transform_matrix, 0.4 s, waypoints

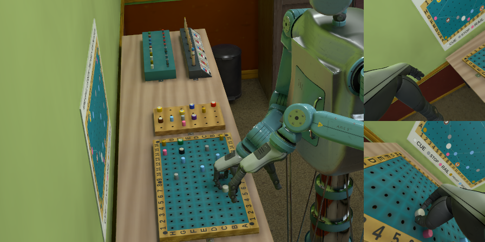R 371 -57 41, 5 -2 -100, 94 -34 6, 10, tips 15 28 124, 15 62 125, 7 45 64. L 416 344 328, 0 0 -100, -100 0 0, 96, tips 15 12 123, 21 -106 124, 4 -106 125. Base. Camera 815 1382 1189, -18 -84 -51, -97 25 -6
right matrix: 0.337 0.940 0.055 0.371 0.941 -0.337 -0.020 -0.057 0.000 0.058 -0.998 0.041; gripper: 0.010; thumb: 0.015 0.028 0.124; index: 0.015 0.062 0.125; middle: 0.007 0.045 0.064
left matrix: 0.001 -1.000 -0.001 0.416 -1.000 -0.001 0.000 0.344 0.000 0.001 -1.000 0.328; gripper: 0.096; thumb: 0.015 0.012 0.123; index: 0.021 -0.106 0.124; middle: 0.004 -0.106 0.125
base: 0.000 0.000 0.000

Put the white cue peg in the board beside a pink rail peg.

right matrix: 0.337 0.940 0.054 0.372 0.941 -0.337 -0.020 -0.059 -0.001 0.058 -0.998 0.054; gripper: 0.015; thumb: 0.015 0.024 0.124; index: 0.015 0.066 0.125
